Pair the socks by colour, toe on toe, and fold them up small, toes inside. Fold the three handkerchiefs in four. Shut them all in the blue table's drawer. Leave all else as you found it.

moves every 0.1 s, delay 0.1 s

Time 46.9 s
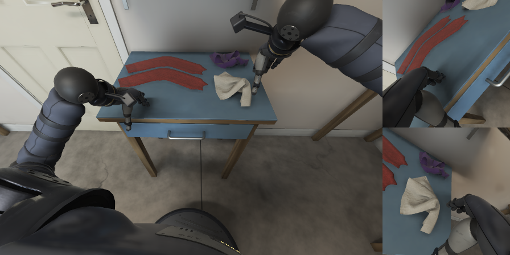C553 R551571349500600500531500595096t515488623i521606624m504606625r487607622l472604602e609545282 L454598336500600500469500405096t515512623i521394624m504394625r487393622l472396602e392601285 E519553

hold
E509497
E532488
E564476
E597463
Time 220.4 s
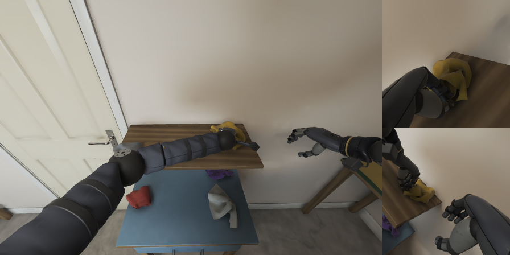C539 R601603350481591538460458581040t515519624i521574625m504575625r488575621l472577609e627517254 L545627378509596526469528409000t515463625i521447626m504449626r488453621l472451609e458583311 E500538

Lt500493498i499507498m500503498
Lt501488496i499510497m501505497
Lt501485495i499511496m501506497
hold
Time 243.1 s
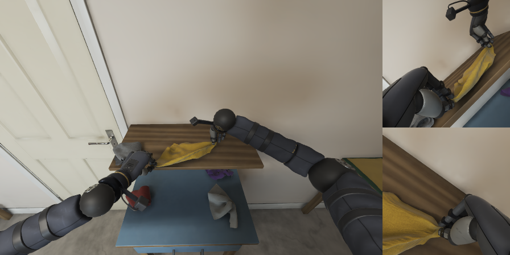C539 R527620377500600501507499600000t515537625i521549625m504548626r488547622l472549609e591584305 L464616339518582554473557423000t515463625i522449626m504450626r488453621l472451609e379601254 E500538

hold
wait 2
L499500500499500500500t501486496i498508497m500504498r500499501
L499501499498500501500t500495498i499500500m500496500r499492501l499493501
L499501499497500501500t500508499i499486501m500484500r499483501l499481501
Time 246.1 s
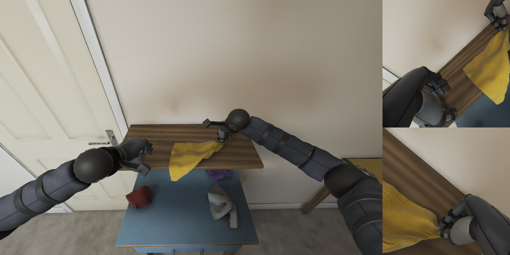C539 R537620377500600501494499600000t515537625i521549625m504548626r488547622l472549609e600584300 L461605343504597524484525404036t515479624i521428626m504428625r488428621l472426609e387595277 E500538

R510499500500498500500 L509493525490495502500
R509499499500497500500 L509493525491495501500
R509500499 L508494523492494501500
R506500500500498500500 L505497514495496501500
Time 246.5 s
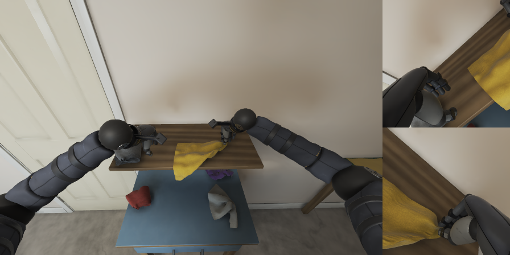C539 R541620377500600501490499600000t515537625i521549625m504548626r488547622l472549609e603583298 L465603352501599512491512401036t515479624i521428626m504428625r488428621l472426609e398593291 E500538

L502499505
hold
hold
hold
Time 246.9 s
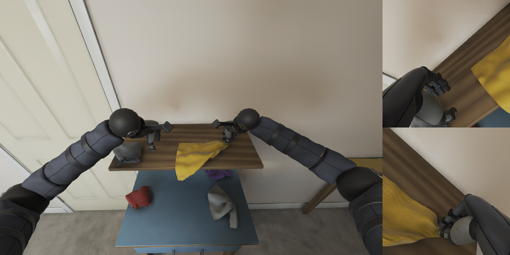C539 R542620377500600501489499599000t515537625i521549625m504548626r488547622l472549609e603583298 L466603354500600509493509401036t515479624i521428626m504428625r488428621l472426609e399593292 E500538

hold
hold
L507505507499500500500t500502500i500498500m500498500r500498500l500497500
L514510513499499500500
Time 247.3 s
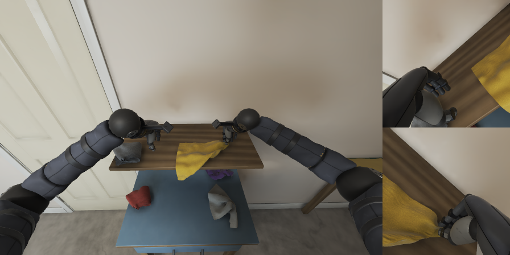C539 R542620377500600501489499599000t515537625i521549625m504548626r488547622l472549609e603583298 L466603355500600509493509401036t515479624i521428626m504428625r488428621l472426609e401593293 E500538

L516512515499498500500r500498500l500498500
L516512515499498501500
L517511515499498500500
L517511515499499500500
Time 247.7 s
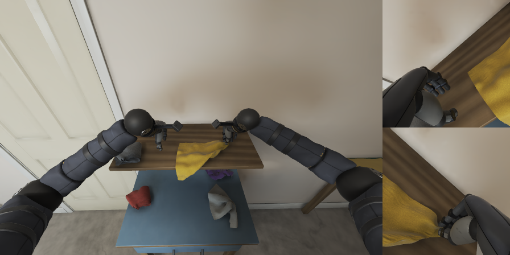C539 R542620377500600501489499599000t515537625i521549625m504548626r488547622l472549609e603583298 L473608361499600506496506400039t515480624i521426626m504426626r488425621l472423609e409595297 E500538

L516512515499499500500
L515512515499498500500
L515512515499498500500
L516512516499498500500
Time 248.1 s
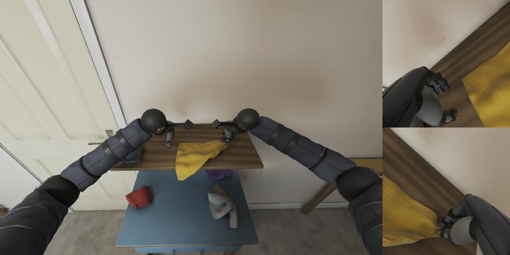C539 R542620377500600501489499599000t515537625i521549625m504548626r488547622l472549609e604583298 L480613368500600504498504400039t515480624i521426626m504426626r488425621l472423609e417596301 E500538

L516512515
L516511515499499500500
L516511515499498500500
L515511514
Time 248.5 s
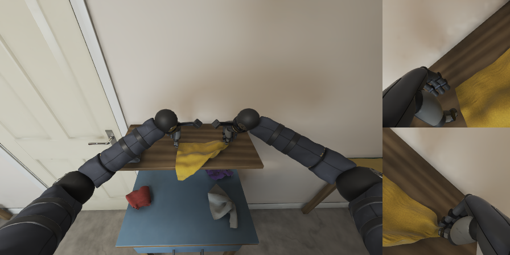C539 R542620377500600501489499599000t515537625i521549625m504548626r488547622l472549609e603583298 L486619375499600502500502400039t515480624i521426626m504426626r488425621l472423609e426595304 E500538

L509507508500499500500
hold
hold
L499500499
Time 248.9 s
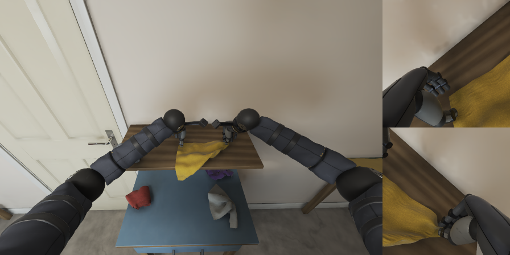C539 R541620377500600501489499599000t515537625i521549625m504548626r488547622l472549609e603583298 L490621378499600502502502400039t515480624i521426626m504426626r488425621l472423609e429595304 E500538

L499501500
L500505500
L500508500
L500510500
